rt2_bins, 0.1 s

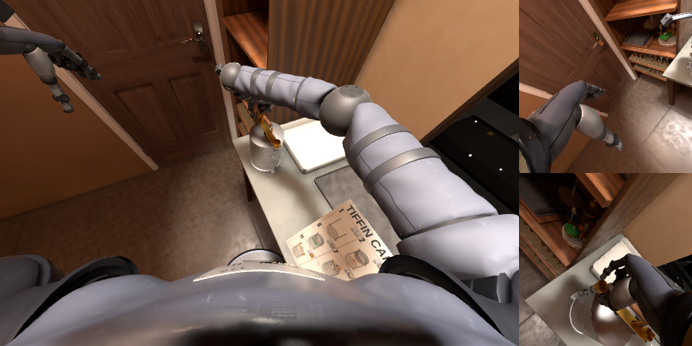R 667 1 1009, 0 0 -100, 66 -75 0, 16, tips 10 25 124, 23 68 125, 6 45 69, -10 42 62, -22 41 55. L 480 401 1242, 0 0 -100, -100 0 0, 96, tips 15 12 123, 21 -106 124, 4 -106 125, -13 -107 122, -28 -104 102. Base. Camera 117 0 1484, 51 0 -86, 0 -100 0

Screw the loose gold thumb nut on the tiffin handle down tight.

0 128 128 128 128 128 128 241 129 129 128 127 127 128 128 128 128 128 128 128 128 128 128 128 128 128 128 128 128 0 128 128 128 128 128 128 128 128 128 128 128 128 128 128 128 128 128 128
